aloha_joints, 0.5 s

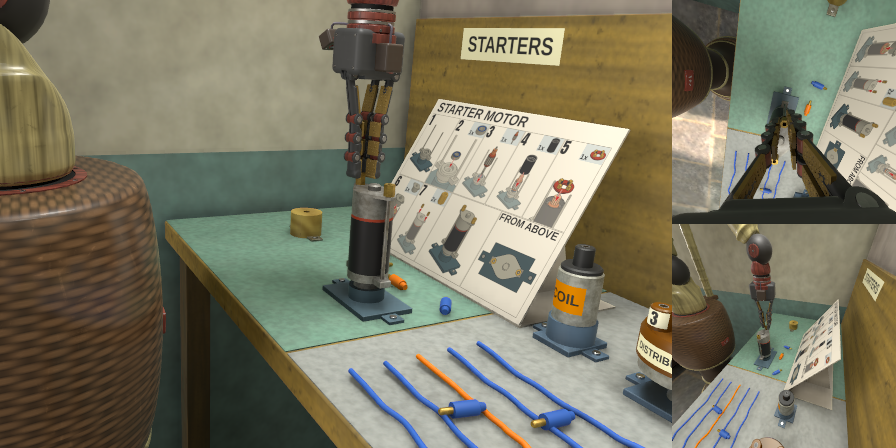R joints -2 -2 38 104 0 40 74, 484 16 193, -1 0 -100, 95 31 -1, 11. Torso joints 276. Camera 61 -741 347, 44 86 -27, 90 -44 6
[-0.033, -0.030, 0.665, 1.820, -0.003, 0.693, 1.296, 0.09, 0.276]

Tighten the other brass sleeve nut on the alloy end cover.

[-0.029, -0.031, 0.666, 1.821, 0.007, 0.688, 1.299, 0.27, 0.276]
